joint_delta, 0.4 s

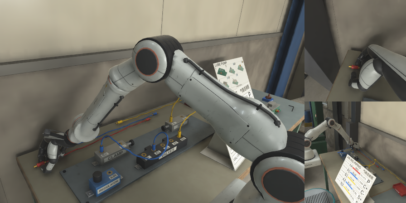R joints -15 56 86 127 14 -99, 792 284 -1, 6 51 -86, 99 -12 0, 17, tips 24 40 154, 25 93 156, 8 62 105, -14 57 94, -30 56 84. Torso joints 578. Base. Camera 3 441 627, 66 -63 -42, -67 -74 5

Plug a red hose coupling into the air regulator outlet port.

R501511488488500511501i499501500m500500500r500500500l500500500 B500500500
